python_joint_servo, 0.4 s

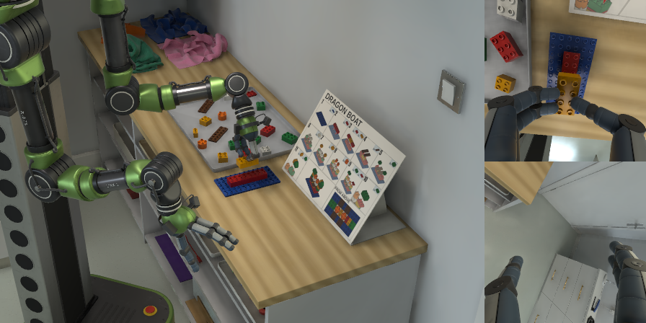R joints 6 -1 116 0 -106 -1, 560 -268 973, 75 -7 -66, 66 -5 75, 126, tips 0 -75 146, 12 74 147, -12 74 147. L joints 26 -6 104 37 -83 111, 443 321 848, 0 0 -100, 72 -69 0, 14, tips 0 16 129, 12 -15 131, -12 -16 131. Torso joints 697. Base. Camera 1056 -1452 2106, -28 78 -56, 94 33 0
right.servo_j([0.099, -0.010, 2.019, -0.003, -1.858, -0.016])
right.gripper.move(0.126)
right.move_thumb(0.000, -0.075, 0.146)
right.move_index(0.012, 0.074, 0.147)
right.move_middle(-0.012, 0.074, 0.147)
left.servo_j([0.448, -0.100, 1.809, 0.651, -1.455, 1.934])
left.gripper.move(0.014)
left.move_thumb(0.000, 0.016, 0.129)
left.move_index(0.012, -0.015, 0.131)
left.move_middle(-0.012, -0.016, 0.131)
torso.move(0.697)
base.move(0.000, 0.000, 0.000)

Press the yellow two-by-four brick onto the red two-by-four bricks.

left.servo_j([0.441, -0.100, 1.776, 0.661, -1.428, 1.914])
left.gripper.move(0.000)
left.move_thumb(0.000, 0.010, 0.126)
left.move_index(0.012, -0.011, 0.129)
left.move_middle(-0.012, -0.011, 0.129)
base.move(0.000, 0.000, -0.001)
